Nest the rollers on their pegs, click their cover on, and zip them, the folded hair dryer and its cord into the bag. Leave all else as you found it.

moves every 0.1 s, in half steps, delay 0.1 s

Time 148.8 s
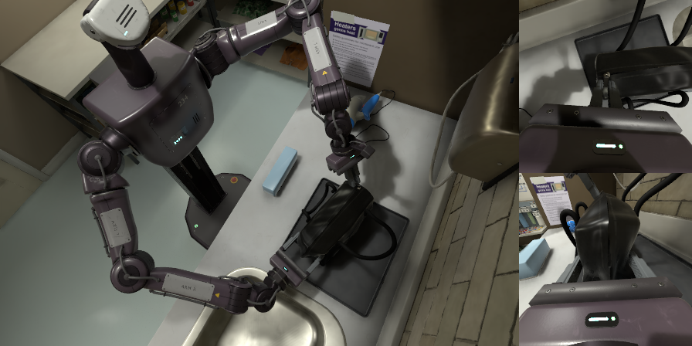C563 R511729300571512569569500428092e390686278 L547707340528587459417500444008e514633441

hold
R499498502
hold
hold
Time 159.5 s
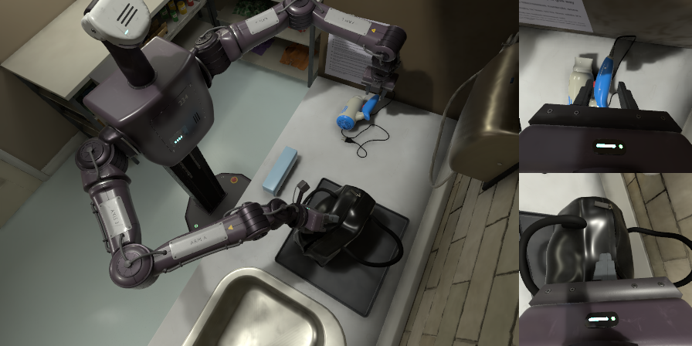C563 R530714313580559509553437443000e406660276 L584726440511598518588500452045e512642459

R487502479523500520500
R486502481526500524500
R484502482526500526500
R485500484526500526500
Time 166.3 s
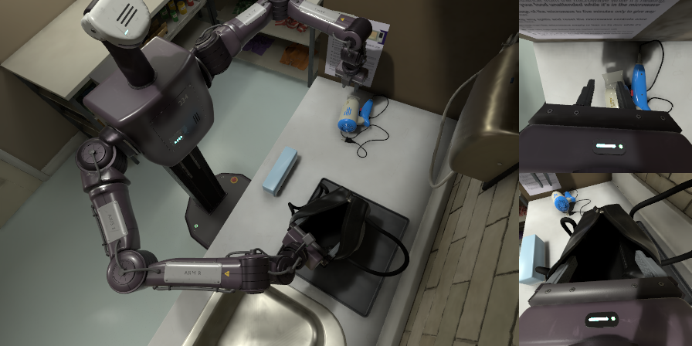C563 R521714307561554558569500427110e401667275 L564732456513598518581500442039e496651485

L554494450498480501500e562464415
L554502450498480501500e557476410
L548518457496482501500e546490415
L538530466496486501500e537504422
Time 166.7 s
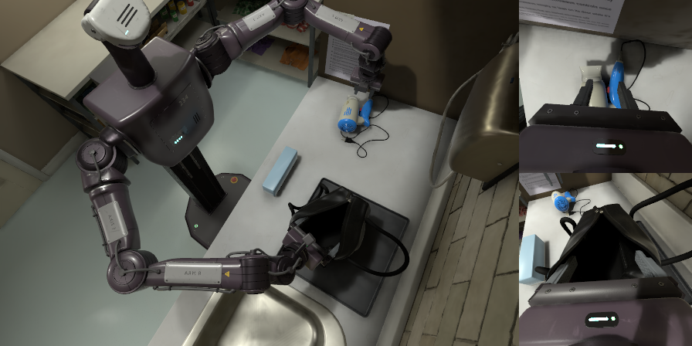C563 R521714306561554558569500427110e401667275 L577732445509598518589500455045e507644470

L523542485498492501500
L508548500
L502546508
L500542508499500498500
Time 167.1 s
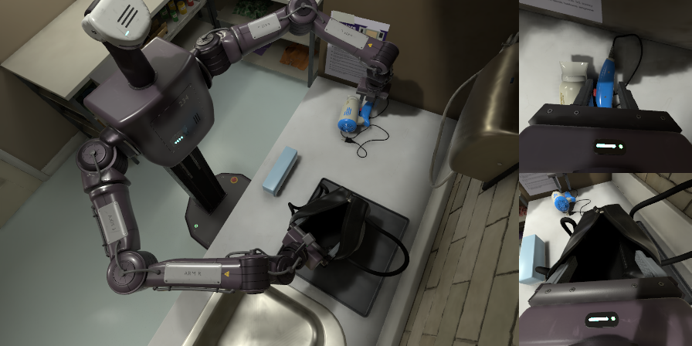C563 R521714307561554558569500427110e401667275 L582742443507598517591501460045e513647459

L500536506
L499530504499500498464
L497516503
hold
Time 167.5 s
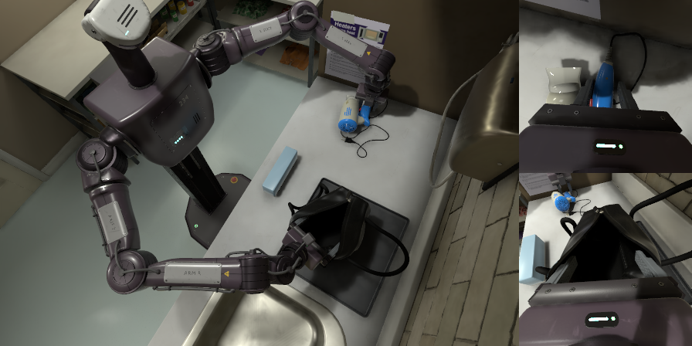C563 R521714306561554558569500427110e401667275 L583750444508598517592500460045e513651457

hold
hold
hold
L497494497
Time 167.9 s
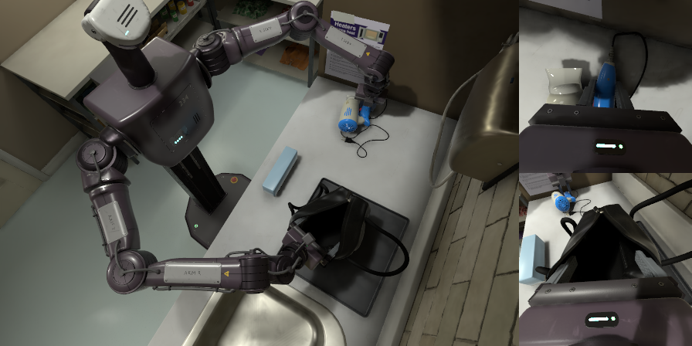C563 R520714307561554558569500427110e401667275 L582750444508598517592500460034e513651457

L497474489500504500500
L496454478502510499500
L493442475502510499500
L491440476500510500500
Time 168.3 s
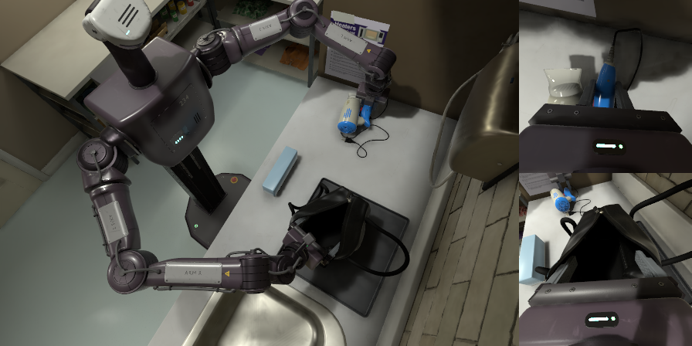C563 R521714307561554558569500427110e401667275 L583745441510598518589499455034e513649458

L492440473501510502500
L496442472502512499500
L502442466503520495500
L502446470507528494500
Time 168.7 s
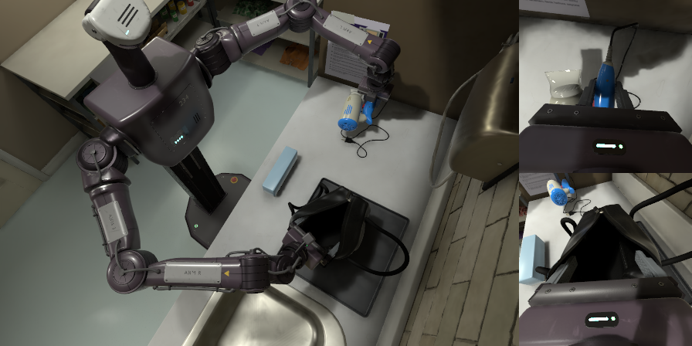C563 R521714307561554558569500427110e401667275 L582733436512598518585499447035e512644459

R496498499 L502450472509536489500
L505452475510540484500e494478508
L507454475510542484500e492478509
L506454471509542487500
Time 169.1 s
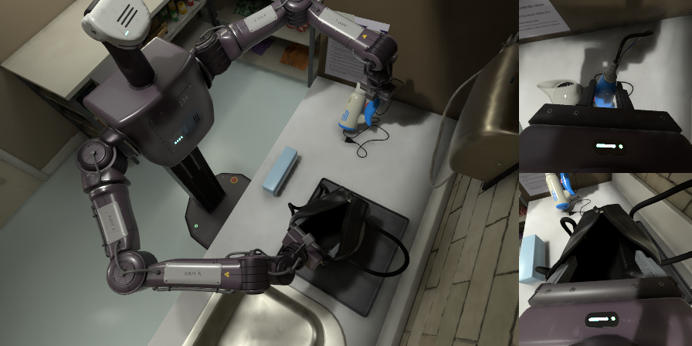C563 R521713306561554558569500427110e401667275 L584722429527594519567496426034e511640461

L508456471511542486500
L511460467510544485500
L512466469511544486500
L515472473510542485500
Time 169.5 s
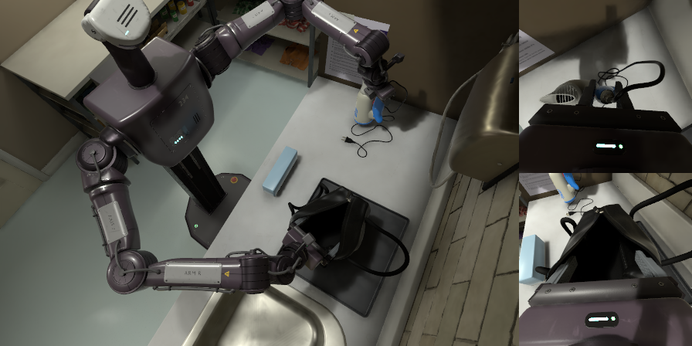C563 R521714306561554558569500427110e401667275 L587714423543589514538497408034e508637466

L515476473506542479500e491520526
L515478473501540477500e487534535
L515484475497538476500
L517484474494538473500
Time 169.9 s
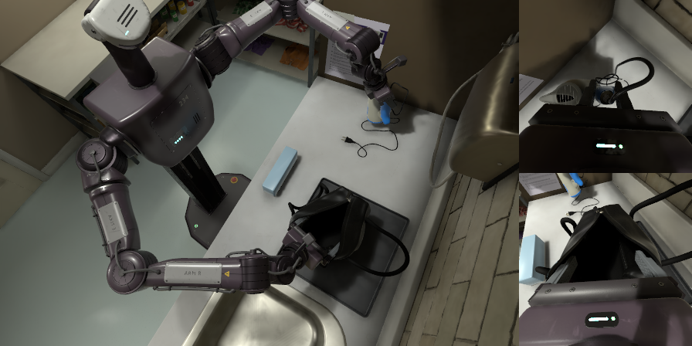C563 R521714307561554558569500427110e401667275 L591710417559581502507497400033e505641472

L517486472493536471500
L514488471493536471500
L515492473494538473500
L515492473492538473500
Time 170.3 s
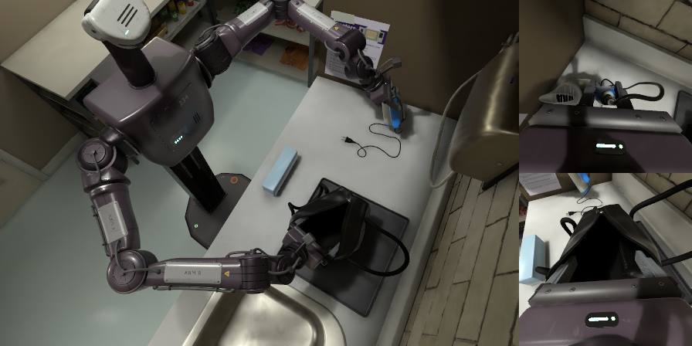C563 R521714307561554558569500427110e401667275 L596708410573564477475494403033e497650484

L515492475493538471500
L513494475493536471500
L514494477494534473500
L508494479495530476500
